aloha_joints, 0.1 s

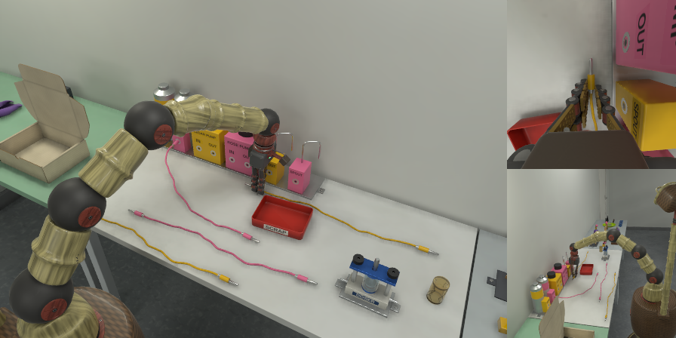R joints 16 37 15 67 7 61 -108, 736 -172 22, 4 9 -100, 100 -2 4, 12. Torso joints 46. Base. Camera -202 -669 954, 68 38 -63, 48 -88 0
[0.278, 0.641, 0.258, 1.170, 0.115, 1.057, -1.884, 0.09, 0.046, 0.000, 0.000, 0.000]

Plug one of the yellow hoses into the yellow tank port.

[0.277, 0.629, 0.255, 1.175, 0.115, 1.066, -1.882, 0.00, 0.046, 0.000, 0.000, 0.000]
